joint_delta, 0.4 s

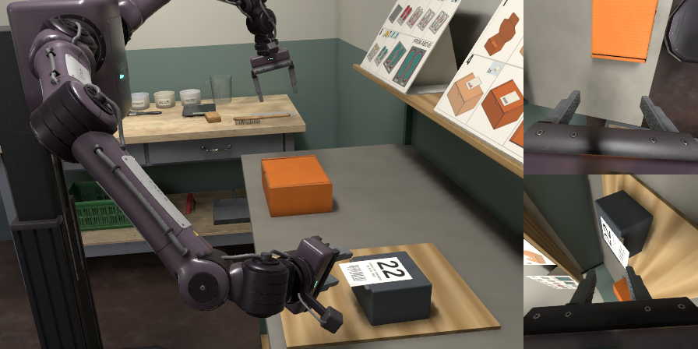R joints 57 74 -110 56 41 55 20, 535 -491 985, 66 67 -34, -43 -3 -90, 45. L joints 125 47 -124 104 -71 12 54, 527 250 1124, 19 1 -98, -98 0 -19, 92. Torso joints 833. Base. Camera 363 -1213 1449, 7 93 -37, 99 -9 -5

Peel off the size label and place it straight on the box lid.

R422419562423524487512500 L501501500502500499500500 B500500500
